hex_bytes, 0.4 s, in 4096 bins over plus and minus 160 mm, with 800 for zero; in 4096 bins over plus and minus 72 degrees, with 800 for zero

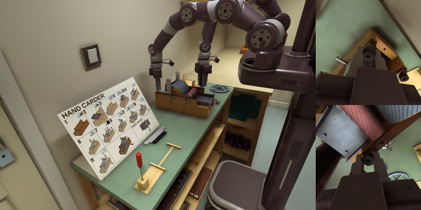R 240 430 1011, 0 100 0, -47 0 88, 24. L -27 425 1000, 0 100 1, -4 -1 100, 24. Base. Camera 581, -3 48 87, 100 7 0

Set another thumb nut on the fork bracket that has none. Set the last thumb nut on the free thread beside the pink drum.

8127FE8418037FF7D1FFF81480483C8027FC7BAFFF800800800
